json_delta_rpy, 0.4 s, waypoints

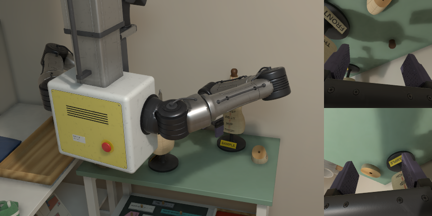R 462 -201 190, 9 -5 -99, 48 88 0, 79. L 456 163 167, 19 -18 -97, 69 72 1, 94. Base. Camera -1025 -772 1126, 78 42 -46, 46 -89 -4

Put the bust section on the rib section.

{"right": {"position": {"x": -0.3, "y": 0.1, "z": -0.3}}, "left": {"position": {"x": -59.2, "y": 27.9, "z": -26.9}, "rotation": {"roll": 2.1, "pitch": 2.4, "yaw": 42.3}}}
